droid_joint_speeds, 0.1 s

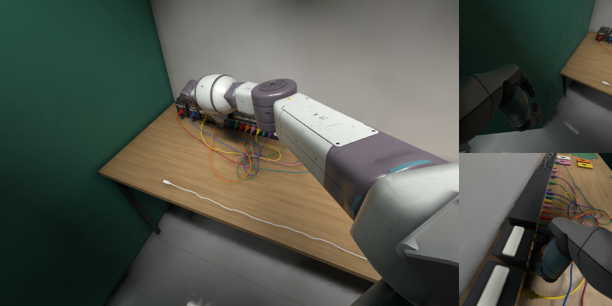R joints 98 20 -98 39 -113 91 -4, 927 -347 36, 42 -17 -89, -76 -60 -25, 0, tips 22 46 132, 27 72 136, 9 56 79. L joints 113 87 -66 124 88 -87 51, 537 421 441, -13 -17 -98, -97 -20 17, 6, tips 24 -40 133, 26 -77 135, 9 -54 93. Torso joints 490. Base. Head -27 47. Camera 178 -34 656, 61 -31 -73, -45 -89 0

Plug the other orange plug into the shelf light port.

[0.00, 0.00, 0.00, 0.01, 0.00, 0.00, 0.01, 1.00, 0.000, 0.000, 0.000, 0.000, 0.000, 0.000, 0.000, 0.000, 0.000, 0.00, 0.01, 0.00, 0.00, 0.00, 0.00, 0.00, 0.95, 0.000, 0.000, 0.000, 0.000, 0.000, 0.000, 0.000, 0.000, 0.000, 0.000, 0.000, 0.000, 0.00, 0.00, 0.00]
